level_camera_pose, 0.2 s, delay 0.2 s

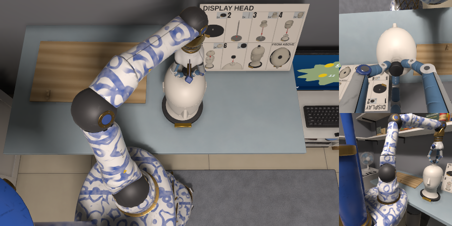R 59 881 460, 0 100 -1, -84 0 54, 27, tips 0 -20 146, 22 10 145, -18 11 145. Base. Camera 1213, 0 94 33, 100 0 0
R515720365500600499416500554027t500500500i500500500m500500500 B500500500

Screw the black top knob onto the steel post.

R514721365499600499484501599012t500514494i483491492m513490494
